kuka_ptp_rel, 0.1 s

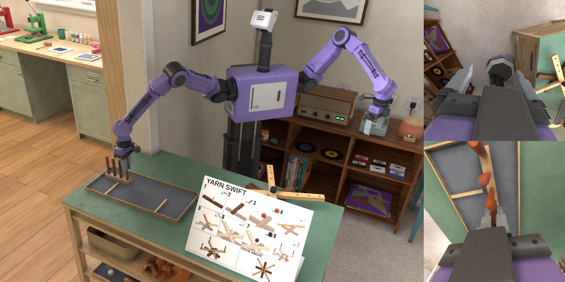R joints 147 49 -69 86 37 -49 53, 167 -727 100, 0 0 -100, -72 70 0, 13. L joints 167 24 -8 104 -4 -71 38, 465 390 302, 0 0 -100, 34 -94 0, 94. Torso joints 804. Base. Camera 1639 -832 1075, -82 29 -50, 32 95 3

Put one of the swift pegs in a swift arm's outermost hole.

R: PTP_REL {A1 0.24, A2 -0.41, A3 -0.30, A4 0.09, A5 0.10, A6 -0.44, A7 0.18}
R: GRIP(0.0)
